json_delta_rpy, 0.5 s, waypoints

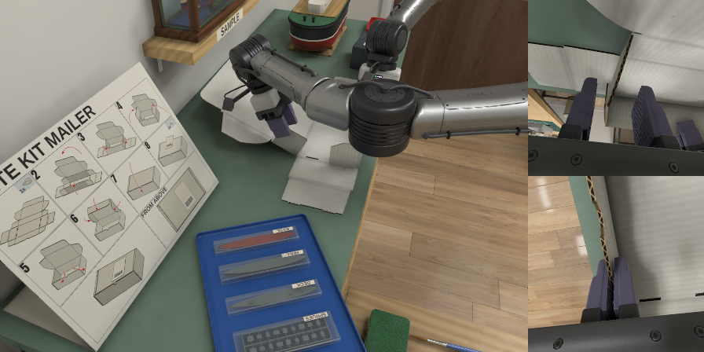R 459 137 856, -8 25 -97, 96 27 -1, 3. L 577 364 886, -43 -12 -90, 26 -96 0, 38. Base. Camera 158 1059 1451, 42 -62 -66, -82 -57 0

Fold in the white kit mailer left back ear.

{"right": {"position": {"x": 0.6, "y": 0.0, "z": -0.6}, "rotation": {"roll": -0.1, "pitch": 0.2, "yaw": -0.1}, "grip": 0.04}, "left": {"position": {"x": -27.8, "y": -7.0, "z": -48.8}, "rotation": {"roll": -1.2, "pitch": 5.2, "yaw": 0.0}}, "base": {"forward": -0.1, "left": 0.0, "turn_left": 0.0}}
